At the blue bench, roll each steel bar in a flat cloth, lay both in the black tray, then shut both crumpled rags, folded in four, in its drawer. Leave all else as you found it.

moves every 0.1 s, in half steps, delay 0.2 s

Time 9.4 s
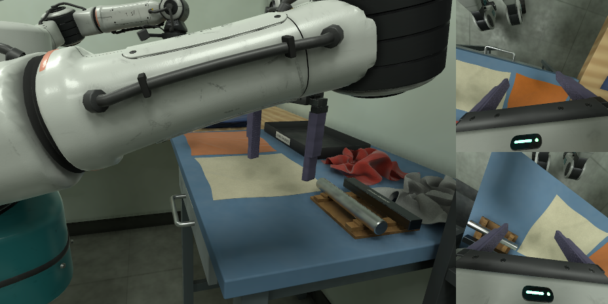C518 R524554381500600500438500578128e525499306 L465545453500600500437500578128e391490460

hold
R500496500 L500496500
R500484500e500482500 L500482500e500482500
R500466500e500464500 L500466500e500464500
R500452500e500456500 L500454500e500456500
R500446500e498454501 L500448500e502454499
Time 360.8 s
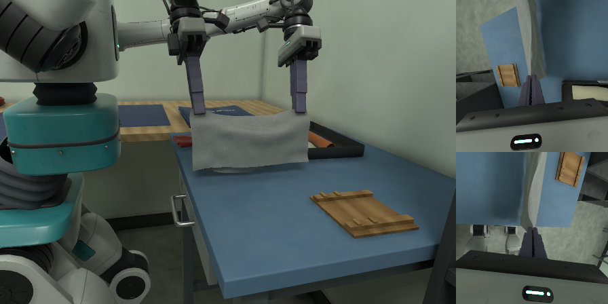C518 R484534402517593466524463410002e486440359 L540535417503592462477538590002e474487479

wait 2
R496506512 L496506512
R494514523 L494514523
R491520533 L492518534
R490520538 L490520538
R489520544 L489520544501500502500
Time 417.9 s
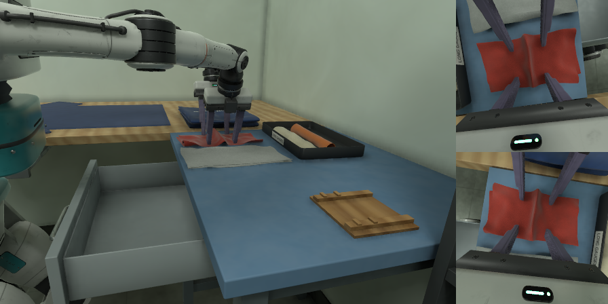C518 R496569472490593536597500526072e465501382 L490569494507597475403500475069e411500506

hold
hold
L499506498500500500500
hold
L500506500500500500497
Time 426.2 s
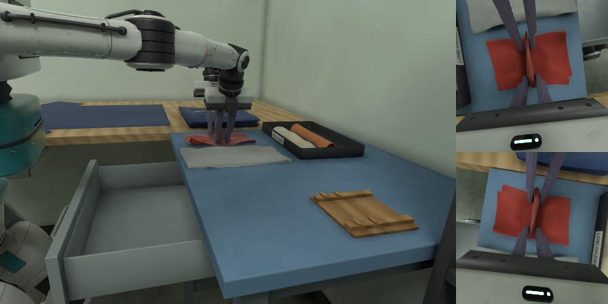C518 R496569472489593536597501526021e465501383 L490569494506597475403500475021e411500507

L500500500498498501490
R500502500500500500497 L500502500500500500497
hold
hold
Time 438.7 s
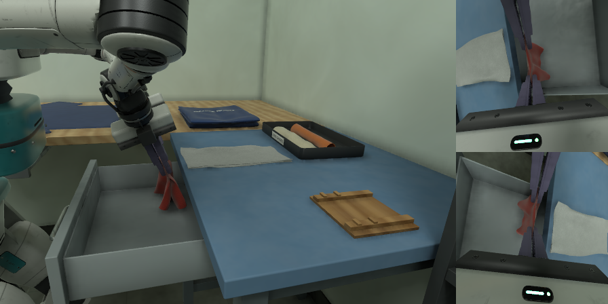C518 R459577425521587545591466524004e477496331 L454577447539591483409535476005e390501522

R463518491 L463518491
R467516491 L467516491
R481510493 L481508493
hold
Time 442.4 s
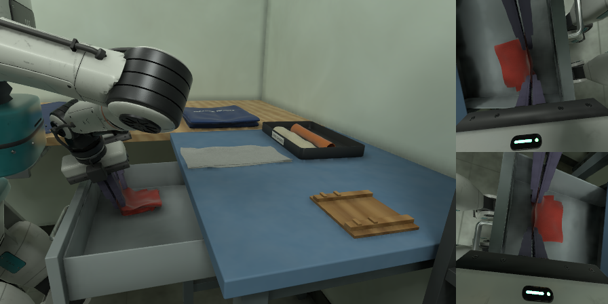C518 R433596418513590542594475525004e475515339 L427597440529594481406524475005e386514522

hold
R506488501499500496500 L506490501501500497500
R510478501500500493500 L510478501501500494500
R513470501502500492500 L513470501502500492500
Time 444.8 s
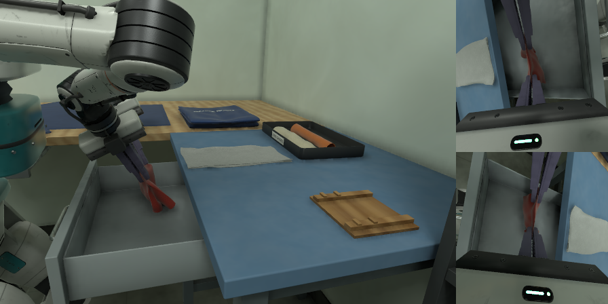C518 R448576421529584547587457523004e477501335 L443576443547587485413543477005e387505523

R533482509501500494500 L534484508501500494500
R548490514501500494500e498480487 L547490512501500494500
R553494515502500496500e498482482 L551494514502500496500
R548500514 L548500514
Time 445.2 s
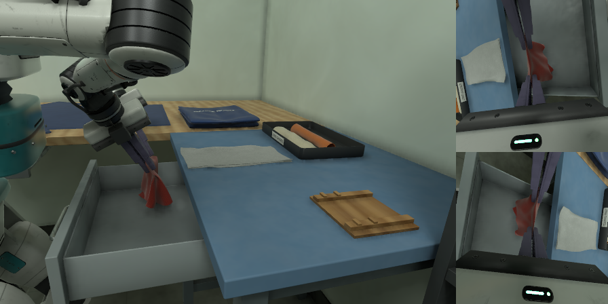C518 R455572423531583547586454523004e477497333 L449573445550586486414546477004e388503523

R540504509 L541504511
R532506508 L533506509
R526506507 L524506508
R515504504 L514504503
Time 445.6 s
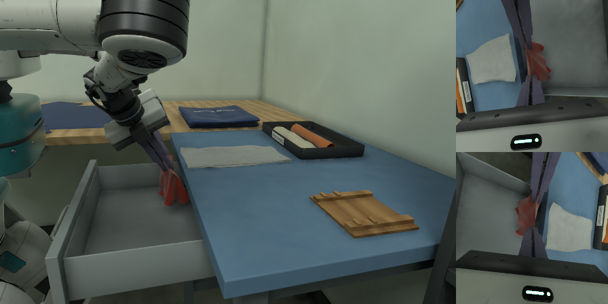C518 R464573425532582548586454523004e477496330 L458573447550585487414547477004e390502522

hold
hold
hold
hold
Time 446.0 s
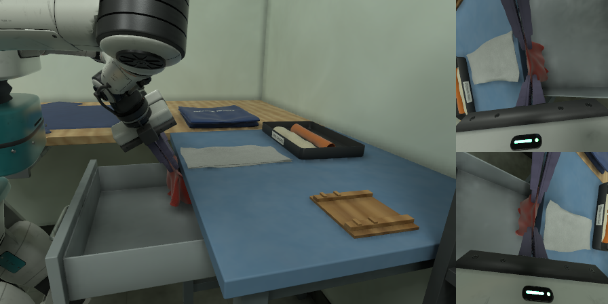C518 R466573426532582548585453523004e477496330 L460574447550585487415547477004e391502521

hold
hold
hold
hold
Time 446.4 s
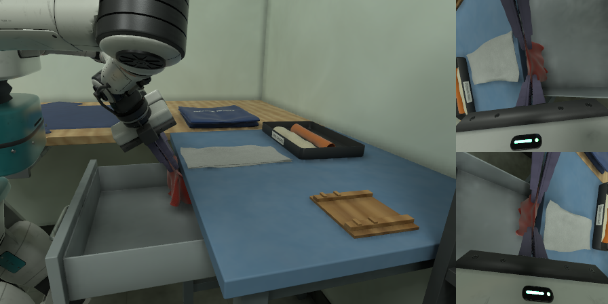C518 R466573426532582548585453523004e477496330 L460574447550585487415547477004e391502521

hold
hold
hold
hold
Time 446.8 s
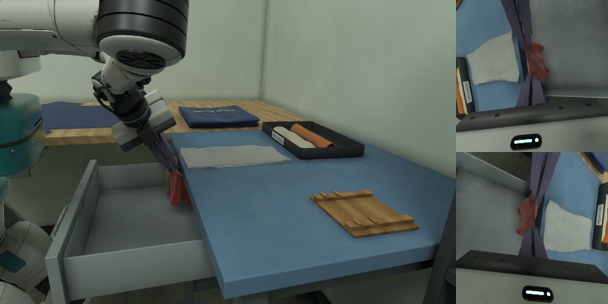C518 R466573426532582548585453523004e477496330 L460574447550585487415547477004e391502521

hold
hold
hold
hold
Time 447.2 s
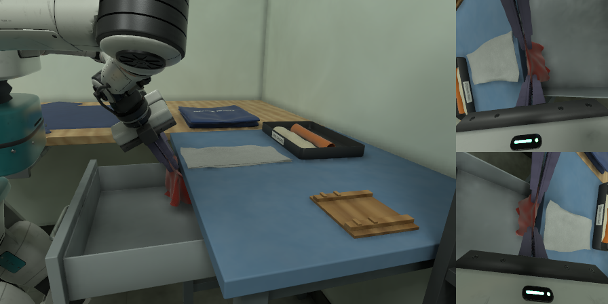C518 R466573426532582548585453523004e477496330 L460574447550585487415547477004e391502521

hold
hold
R491504497 L489502498
R479506495 L479506495e495500503
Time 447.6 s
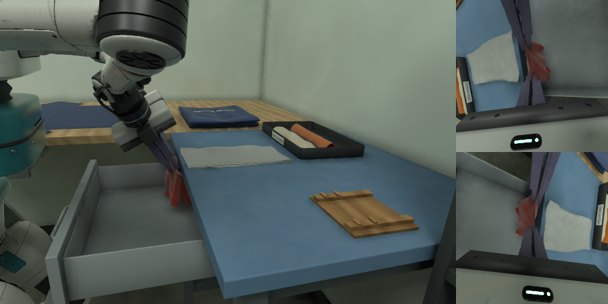C518 R466573426532582548585453523004e477496330 L460574447550585487415547477004e391502521

R473510492 L474510493e495500503
R470512491 L471510493
R467512491 L468512492
R466514492498500501500e503510515 L466516492499500503500
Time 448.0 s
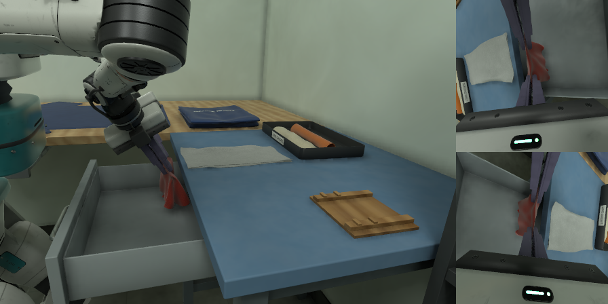C518 R460575424532582548585453523004e477499331 L455575446551585487415547477004e389503522

R467518491498500504500e501508516 L467518491499500506500
R467518491499500506500 L467518491499500506500
R467520491499500506500 L466520489499500506500
R466518492499500506500 L467518491499500506500
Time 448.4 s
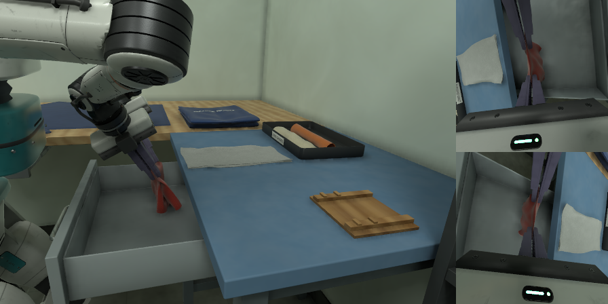C518 R453579422530583547587456523004e477501334 L447579444548587486413544477004e388506522

R471518493498500504500 L471518493498500504500
R477514494498500504500 L476514492498500504500
R486508497 L485508496
hold
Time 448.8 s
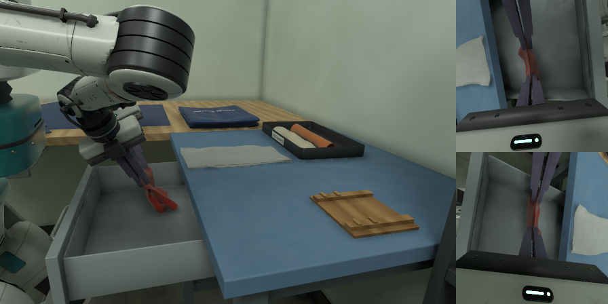C518 R447583421527585546588459524004e477505336 L441583442545588485412541476004e387509522

hold
hold
R491506497499500503500 L492506498499500503500
R482514495499500506500 L482514495499500506500
R476518492497500507500 L476518492497500507500
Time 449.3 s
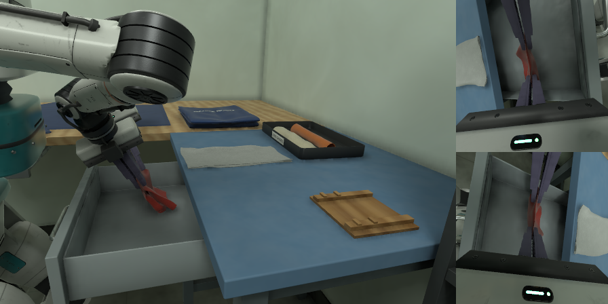C518 R445584420526585546589460524004e477506336 L440584442544589485411540476004e387509522

R473520492498500508500 L473520492498500508500
R470522491498500511500 L471522493498500511500
R471522493498500511500e497510507 L471524493496500512500
R471524493496500512500 L471524493496500512500
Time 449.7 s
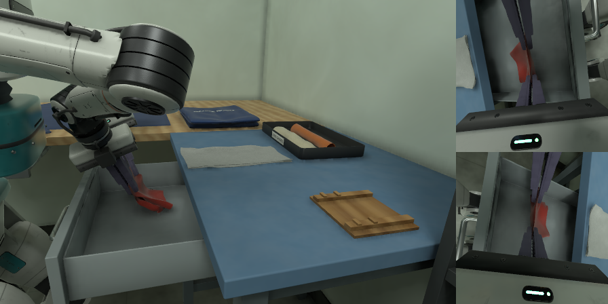C518 R440588419520587544591466524004e476510336 L434588440538591484409534476004e387511522

R473524492495500513500 L471522493496500512500e503500498
R476524492496500515500 L476522492496500515500
R477522494497500517500 L477524494497500517500
R479518495497500514500 L479520495496502515500
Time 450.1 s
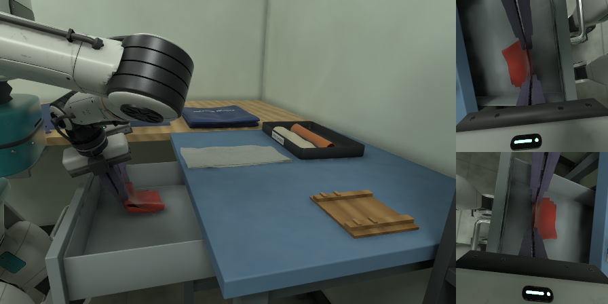C518 R434593417512590542594476525004e476512337 L428593439529594481406524475004e387512522

R484514494498500511500 L482514495496502512500
R492508498 L492508498
hold
hold
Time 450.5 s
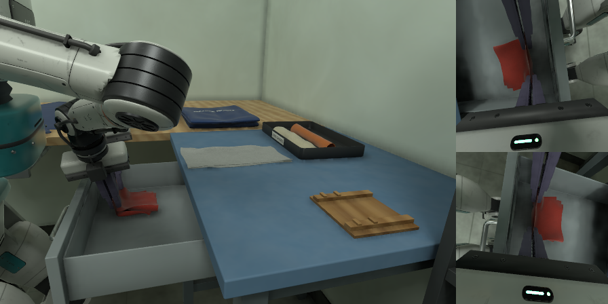C518 R430596416504591540595484525004e476514335 L425596438521595479404516475004e387513521

hold
R499500498498500501510 L499500498500498500510
R499500498499500503516 L499500498499500503516
R500498500499500503500 L500498500
hold
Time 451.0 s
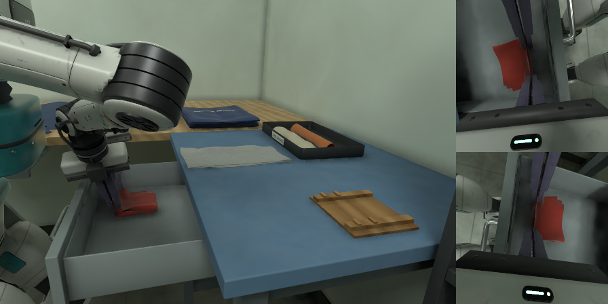C518 R430596416504592540596485525004e476514335 L424596438520596479404515475004e388513521

hold
R500498500 L500498500
R497494499499500506500 L497494499499498506500
R493490500498500508500 L493490497497498509500
R491486497496500512500 L491486497496500512500
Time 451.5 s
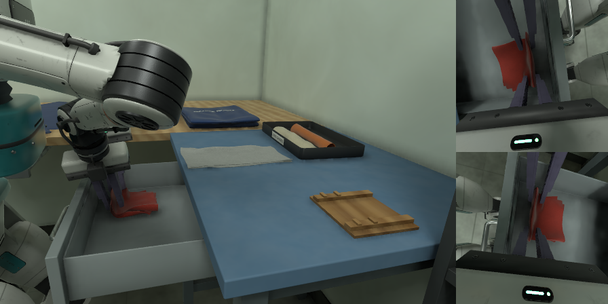C518 R430596416503592539596486525020e476513335 L424596438519596478404514475020e388512521

R488482496496500515500 L487482499497502514500
R491478497497500514500 L489478498497500514500
R492474498498500511500 L493474497498500511500
R496466498e503468498 L496468498
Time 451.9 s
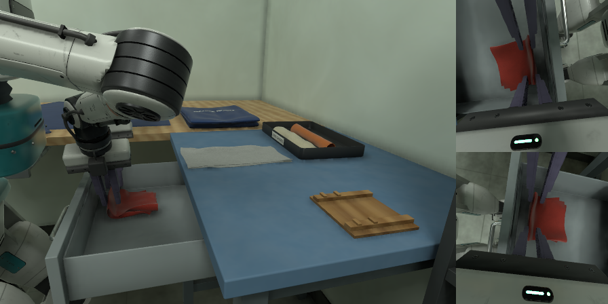C518 R428592416494593537597496525020e476509333 L422592438510597476403504474020e389509522

R502460499498500501504 L500460500498500501504
R504454499 L504454499
R510450501500500500513 L510450501500500500512
R523442502 L523442502
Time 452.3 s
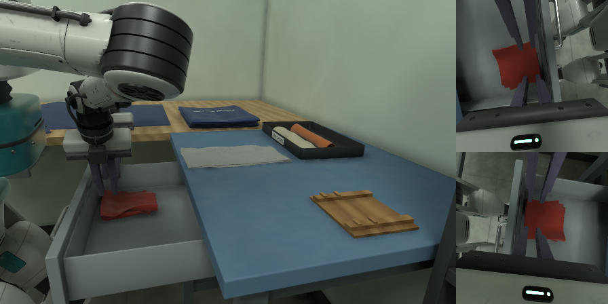C518 R427584415491593536597500525020e477502332 L422584437507596475403500474020e388504522

R535438505500500500507e498476487 L536438503501500502520e514458495
R543444507e495450475 L542444505
R539454505 L541454506
R525470505 L523472506
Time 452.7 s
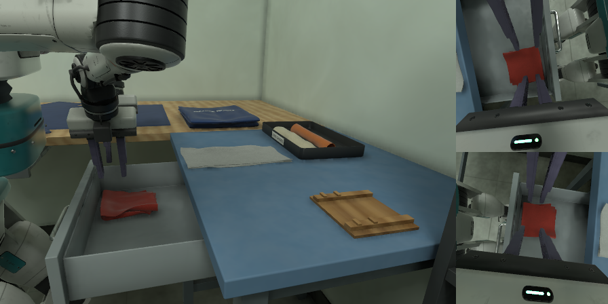C518 R433572416491593536597500525040e476493327 L428572438507597475403500474020e391496521

hold
hold
hold
hold
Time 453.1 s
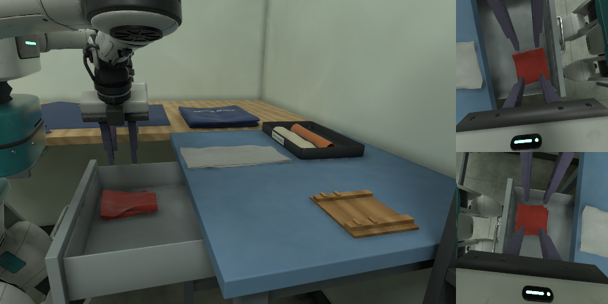C518 R437567417491593536597500525040e476489326 L432567438506597475403500474040e392495521

hold
R531478503498500501509 L532478505497500499508
R565456507496500501520 L566456509496500498520
R587448511494500499500 L587448511496500498500
R593452512494498499532 L593452512494500499525e532480479
R597464514496500498500 L594464514494500499500
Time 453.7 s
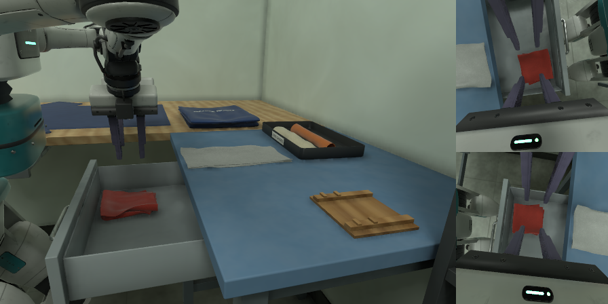C518 R447561418490593534597500525043e475486323 L441561440507596473403500474057e395492519

R597476514496500498511 L595476516496500498511
R595486513493500497500 L595486516496500498500
R595488516493500497505 L595488516495500496506
R591492516e505498528 L591492516496500498500
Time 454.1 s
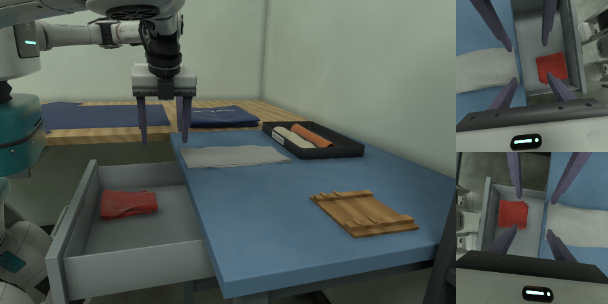C518 R467553421491595531597501526083e475485325 L462554443507595470403499475082e403491513

R585496515e504496531 L585496515
R579502514e505504533 L581504516499498498500
R575510515499502498500 L576510516
R572518517 L571518515
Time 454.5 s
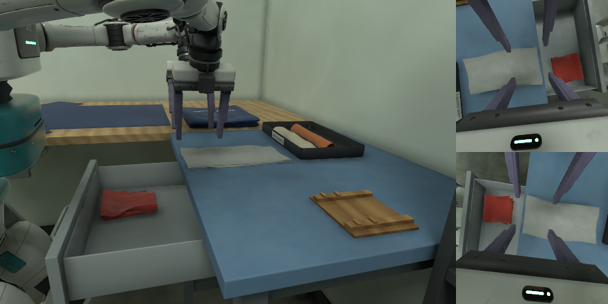C518 R487552424491595529596501526088e476485332 L481552446507594467403499475088e412493505

R566522516501500497503 L568522515
R554522512 L557522512
R542516508 L543518510
R522510504 L523510506
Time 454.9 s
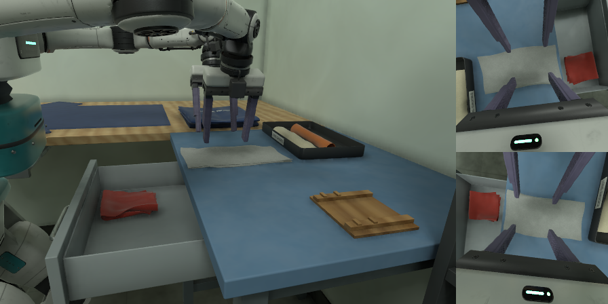C518 R502556427491596528596501526088e477489340 L496556449507594466403498474088e420495495

hold
R501500502
hold
hold
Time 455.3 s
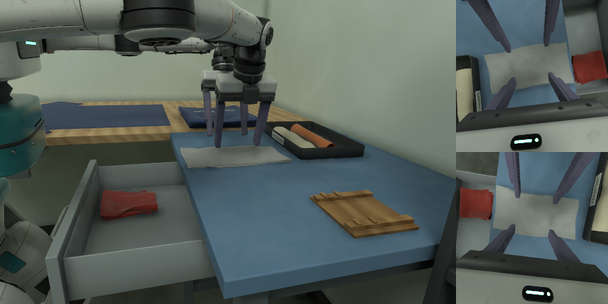C518 R506558428492596528597500526091e477490342 L500558450508594467403499474088e422496492

hold
R508514504 L509514503
R516528506 L518528505
R519536507 L519536507
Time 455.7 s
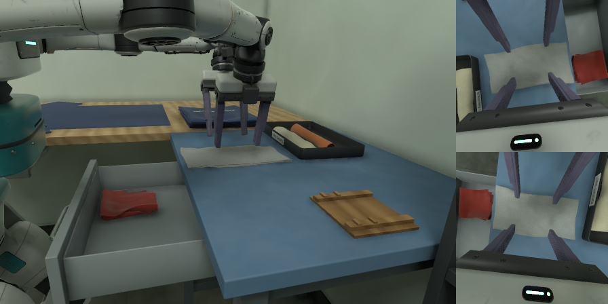C518 R506558428492596528597500526091e477491342 L501558450509594467403500474088e422497491

R517534508 L516534506
R509528506 L509528503
R504520502 L506520501
R503514501 L503514501
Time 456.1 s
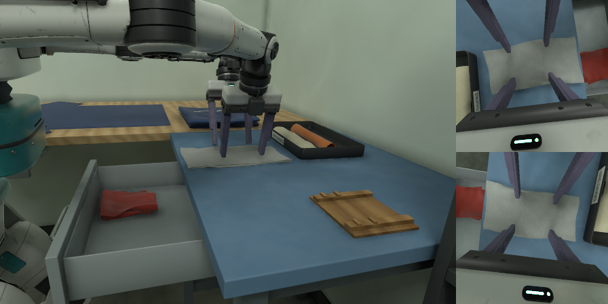C518 R510566430492596528597500526091e477495346 L504566451508594467403499474088e424500487

R500512500 L500512500
R500510500 L500510500
R500506500 L501508502
R500504500 L500506500
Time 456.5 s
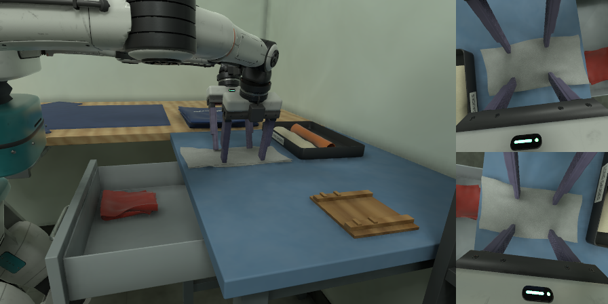C518 R510569430492596528597500526091e477496346 L504568451508594467403500474088e424502487

R500504500500500500497 L500504500
R500506500500500500509 L500506500
hold
L500508500
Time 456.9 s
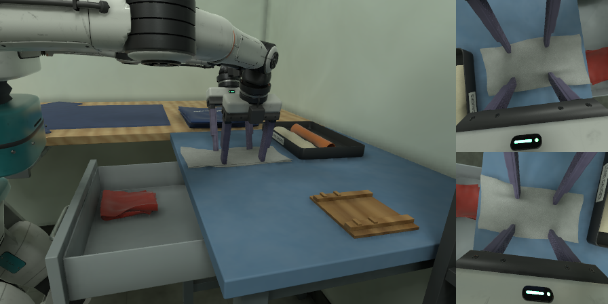C518 R510569430492596528597500526091e477496346 L504569451509594467403500474088e424502487

hold
hold
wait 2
R500506500498500501495 L500506500500500500497
hold
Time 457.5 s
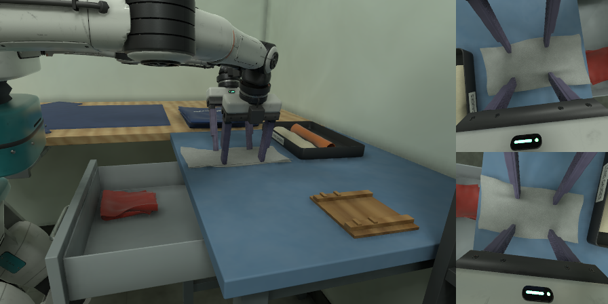C518 R510569430492596528597500526090e477497346 L504569451509594467403500474088e424502487

hold
hold
hold
hold
